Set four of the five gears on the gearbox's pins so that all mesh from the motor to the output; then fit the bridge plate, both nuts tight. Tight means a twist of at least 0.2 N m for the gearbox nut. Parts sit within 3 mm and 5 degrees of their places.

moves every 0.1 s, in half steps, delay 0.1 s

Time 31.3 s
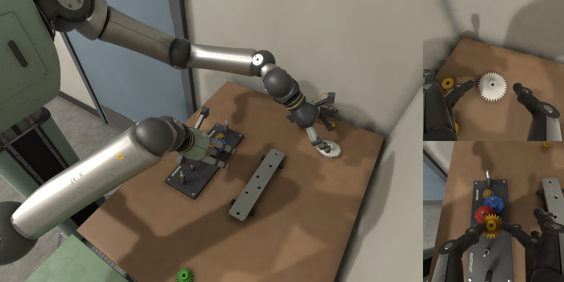C549 R488648371529581551586502449028t500475645i523577645m500521646r477578645e409601291 L580652385569568475465500406071t500545645i523399631m500457646r477397629e467616447

R498514500
R498514500
R496514499
R496512499
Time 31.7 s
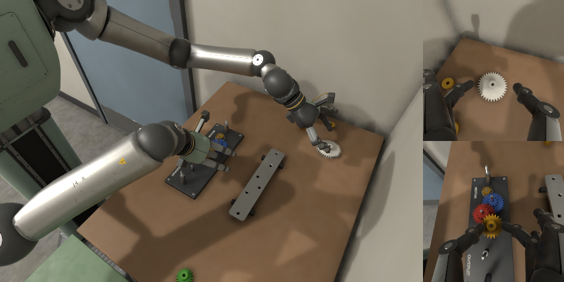C549 R488651371529581551586502449028t500475644i523577645m500521646r477578645e409602291 L580652385569568475465500406071t500545645i523399631m500457646r477397629e467616447

R498510500
R498508500
hold
hold
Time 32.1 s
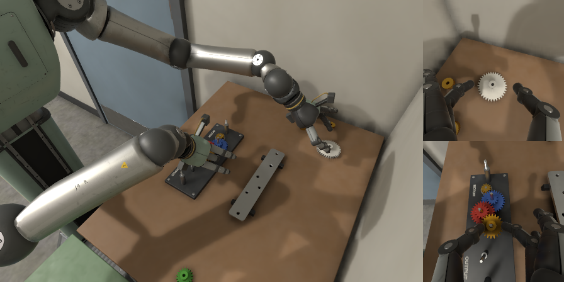C549 R488654371529581551586502449028t500475644i523577645m500521646r477578645e408604291 L580652385569568475465500406071t500545645i523399631m500457646r477397629e467616447

R496498499
hold
hold
hold
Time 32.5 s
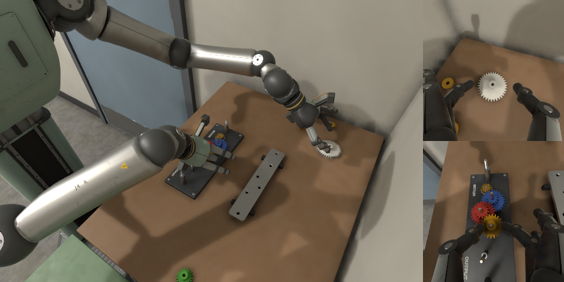C549 R488654371529581551586502449028t500475644i523577645m500521646r477578645e408604291 L580652385569568475465500406071t500545645i523399631m500457646r477397629e467616447

Rt500504499i500503499m500494498r500502499
Rt500500499i500512494m500500499r500511494
Rt500495500i500520489m500506500r500518490
Rt500493501i500518489m500509501r500518489
Rt500493501i500513491r500513491
Ri500508493r500509492
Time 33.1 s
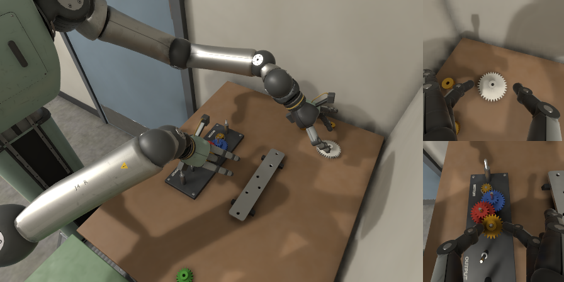C549 R488654371529581551586502449035t500472644i523594636m500525646r477593637e408604291 L580652385569568475465500406071t500545645i523399631m500457646r477397629e467616447

Rt500498500r500506495
hold
hold
hold
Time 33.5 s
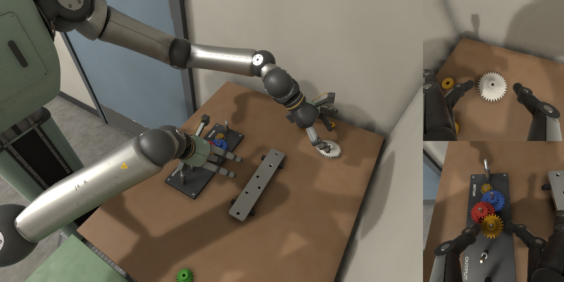C549 R488654371529581551586502449044t500468645i523602629m500530647r477603629e408604291 L580652385569568475465500406071t500545645i523399631m500457646r477397629e467616447

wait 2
R497484493502504500500
R494460483504514499500
R491446462505526495500
R490446442507536493500
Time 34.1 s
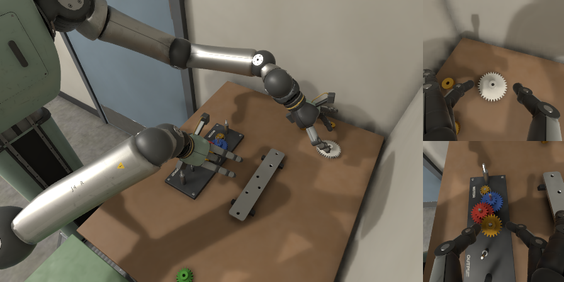C549 R488650369531580551583502445044t500468645i523602629m500530647r477602629e407604289 L581652385569568475465500406071t500545645i523399631m500457646r477397629e467616447

R489454428507542491500
R489464424507546491500
R491476426508546489500
R491482424508546489500e441558489
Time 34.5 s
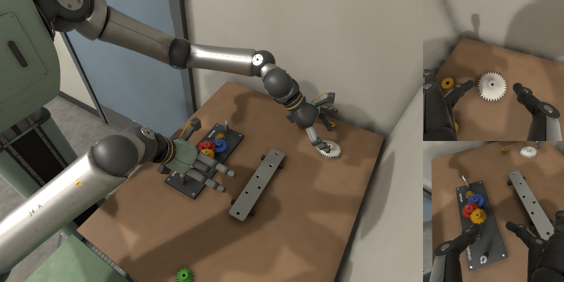C549 R486640355550575542563501423044t500468645i523602629m500530647r477602629e397608278 L580652385569568475465500406071t500545645i523399631m500457646r477397629e467616447

R489490424505542491500e441574514
R489498426501538490500e444560510
R491504436501530492500e451544505
R495512453501520494500e458538512
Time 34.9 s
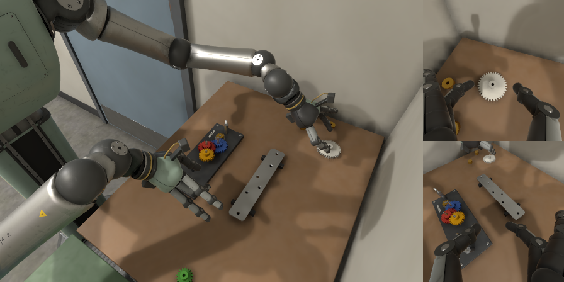C549 R485638338567569526535501406044t500468645i523602629m500530647r477602629e385621277 L580652385569568475465500406071t500545645i523399631m500457646r477397629e467616447

R496516471501512496500e470532514
R496508489e487514508
R496500497
hold
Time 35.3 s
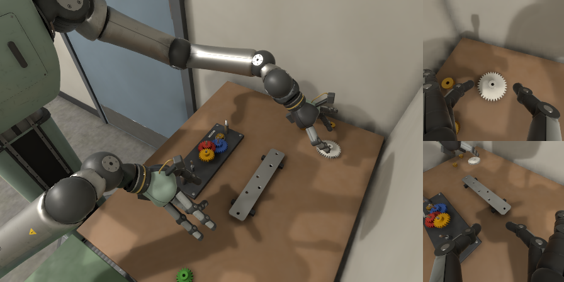C549 R485641331571567520526501403044t500468645i523602629m500530647r477602629e378627279 L580652385569568475465500406071t500545645i523399631m500457646r477397629e467616446

hold
L504520501
R498498500 L510540499
L508542499
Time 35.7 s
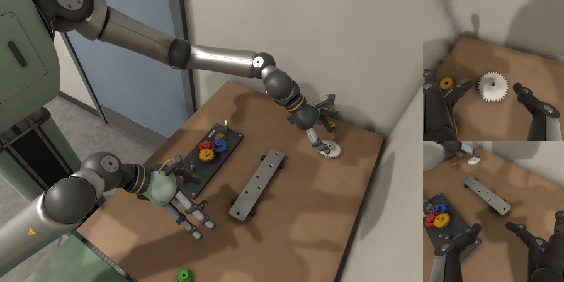C549 R485640331572567519526500403044t500468645i523602629m500530647r477602629e378627279 L581656385569568475465500406071t500545645i523399631m500457646r477397629e467616446

L502530500
L498516502
hold
Lr500499499
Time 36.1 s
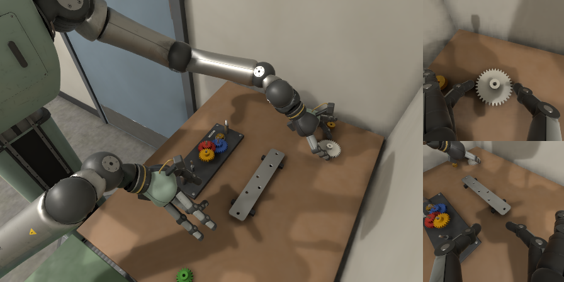C549 R485640331572567520526500403044t500468645i523602629m500530647r477602629e378627279 L583661385569568475465500406071t500545645i523399631m500457646r477397629e467617444

hold
Lt500498500i500498498m500502500r500500499
Lt500495500m500505500r500501500
Lt500491500m500509500
Lt500489500m500511500
Lt500497500i500498498m500505500r500500501
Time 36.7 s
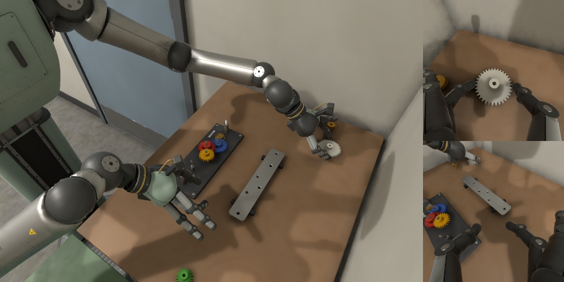C549 R485641331572567520526500403044t500468645i523602629m500530647r477602629e378627279 L583661385569568475465500406066t500543645i523400631m500460646r477398628e467617444

Lt500497499i500500499m500507499r500501502
Lt500493499i500501501m500510498r500503503
Lt500492499i500502502m500511498r500506505
Lt500491499i500502501m500511499r500506505
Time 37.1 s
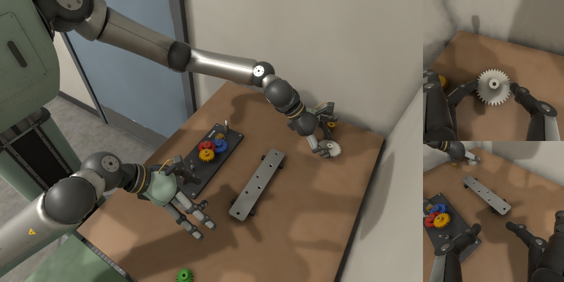C549 R485640331572567520526500403044t500468645i523602629m500530647r477602629e378627279 L583661385569568475466500406054t500538644i523402633m500467646r477398630e467617444

Lt500491499i500502502m500511499r500506505
L496500497i500503502m500510498r500506505
Lt500493499i500506504m500511498r500506505
L494498497t500492499m500512497
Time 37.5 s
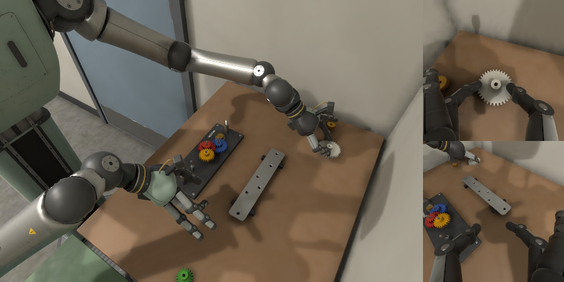C549 R485640331572567520526500403044t500468645i523602629m500530647r477602629e378627279 L583661385569568475466500406043t500532644i523404635m500472646r477403634e467617444

L486486498t500491498i500506504m500514496r500504503
L474470496500502500500t500490498i500507504m500515496r500504503
L449458492500508500500t500489498i500507504m500516496r500503502
L423456487500516502500t500488497i500506503m500518495r500502501e472518526
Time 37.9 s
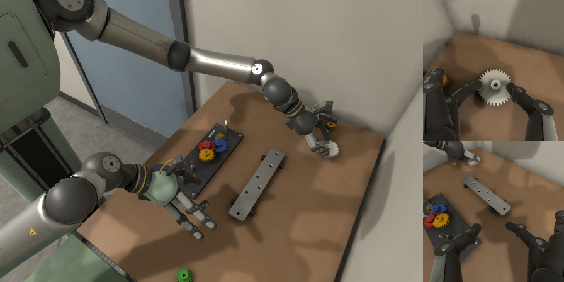C549 R485641331571567520526500403044t500468645i523602629m500530647r477602629e378627279 L580658385569568475465500406043t500532644i523411640m500472646r477408638e466618446

L409460486500524502500i500506503r500501501e467520530
L403464486500532502500i500506503
L403470486502538502500
L401474485502540502500
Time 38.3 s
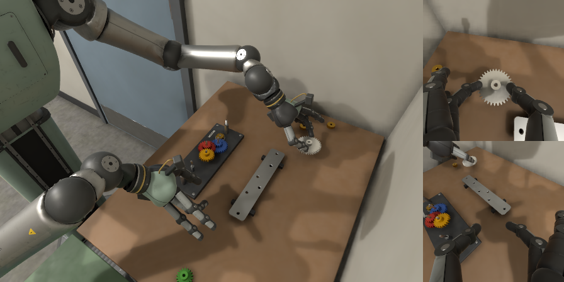C549 R485640331572567520526500403044t500468645i523602629m500530647r477602629e378627279 L562650381563569464450500414042t500532644i523419643m500472646r477413641e459621454

L401478485502544502500
L399480485502546502500
L399482485501548504500e496472544
L397482485501550504500e500466542
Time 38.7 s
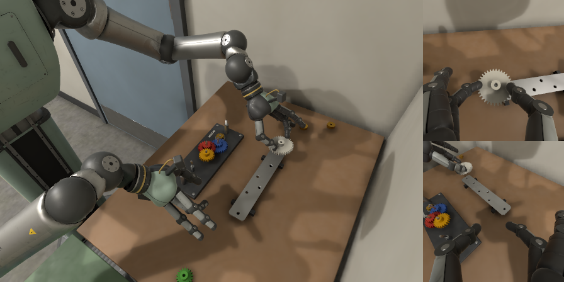C549 R485640331572567520526500403044t500468645i523602629m500530647r477602629e378627279 L541645377548570447425501433042t500532644i523421645m500472646r477412640e454620463

L399484485502550502500i500501500r500500499e499472532
L399484483502550502500e503466531
L400486481502548502500e509452536
L398488481502548502500e510454530
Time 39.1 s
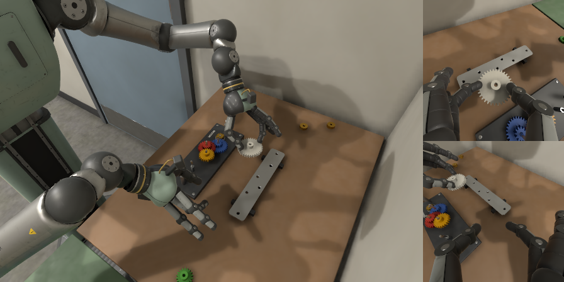C549 R485640331572567520526500403044t500468645i523602629m500530647r477602629e378627279 L519642373525572435407501464042t500532644i523422645m500472646r477414642e454613471

L397492483502544502500e510456526
L397494483502540502500e508468517
L404496482502534500500e503488507
L412500483500530500500
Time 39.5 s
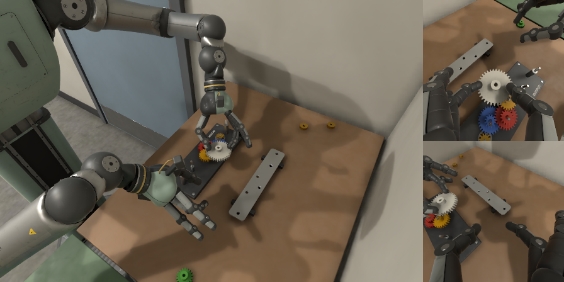C549 R485641331572567520526500403044t500468645i523602629m500530647r477602629e378627279 L497641369503574432400500495042t500532644i523422645m500472646r477416643e455603478

L429506487500522502500
L453510491500512502500
L472508496500506500500
L486504498500504500500
